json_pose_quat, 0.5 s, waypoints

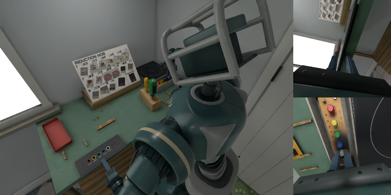R 483 -500 808, 1 1 -100, 99 -16 1, 13. L 336 294 747, 99 -17 0, 0 -1 -100, 24. Base. Camera -60 383 1488, 50 -55 -67, -75 -66 -3
{"right": {"position": [0.483, -0.500, 0.808], "rotation": [0.002, 0.763, 0.646, 0.006], "gripper": 0.013}, "left": {"position": [0.336, 0.294, 0.747], "rotation": [0.453, -0.456, 0.540, -0.543], "gripper": 0.024}, "base": [0.000, 0.000, 0.000]}

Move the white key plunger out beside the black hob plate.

{"right": {"position": [0.483, -0.500, 0.819], "gripper": 0.000}, "left": {"position": [0.327, 0.296, 0.748], "rotation": [0.453, -0.457, 0.540, -0.543]}}
